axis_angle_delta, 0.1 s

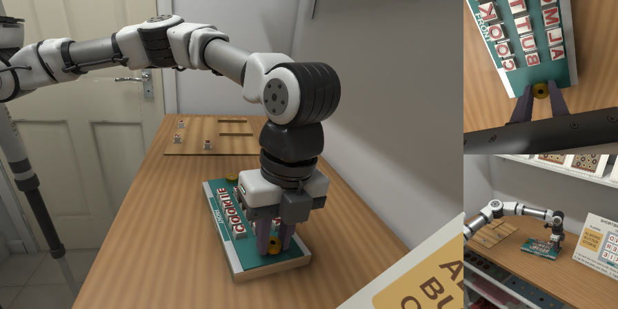R 714 -410 51, 0 0 -100, 100 3 0, 25. Base. Camera 571 -640 329, 26 85 -45, 96 -26 5

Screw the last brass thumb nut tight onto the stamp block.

position: 0.0 0.0 -0.8; rotation: -0.36 0.02 -0.93 0.1; gripper: 1.8
base: 0.0 0.0 0.0
